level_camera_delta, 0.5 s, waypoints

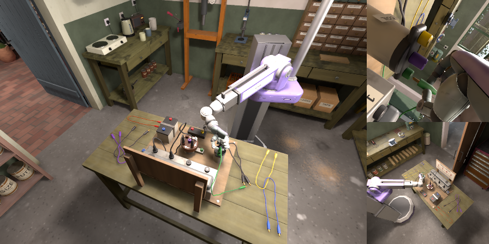R 173 759 509, -25 25 -93, 97 11 -23, 0, tips 18 35 103, 19 59 104, 7 33 76, -8 30 68, -18 31 61. Base. Camera 1762, -2 72 69, 100 2 0

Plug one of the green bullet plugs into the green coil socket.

R501509501498500501501t500501499i500495498m500500500r500500499l501500500 B500500500
